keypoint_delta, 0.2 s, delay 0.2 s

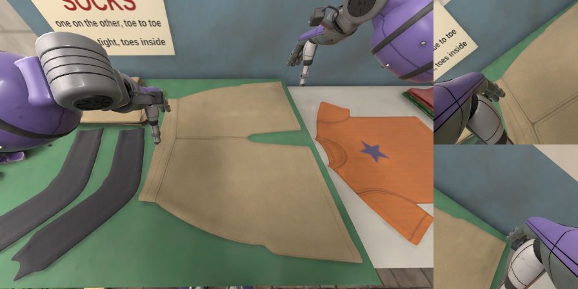R 253 244 454, 0 100 0, 0 0 100, 96, tips 15 -12 123, 21 106 124, 4 106 125, -13 107 122. L -153 295 280, 0 100 0, 0 0 -100, 96, tips 15 12 123, 21 -106 124, 4 -106 125, -13 -107 122. Base. Head 0 55. Camera 1197, 0 82 57, 100 0 0

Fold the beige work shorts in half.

R498506509501500500501500500t500507502i500496502m500498501r500496500 L499503514t500494501i500503501m500502500r500504500
